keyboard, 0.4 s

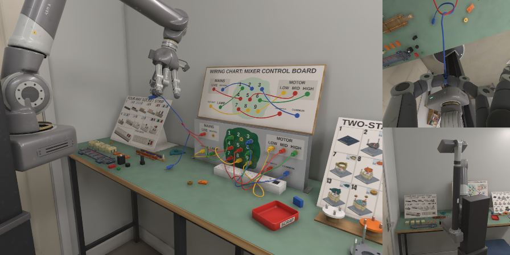R -133 84 940, -28 94 -19, 45 -5 -89, 4, tips 0 -16 159, 30 125 157, 0 11 160, -30 116 164. Base. Camera 416, 0 22 98, 100 1 0

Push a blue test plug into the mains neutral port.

> a5 r43 s12 k1 q2 j2 x4
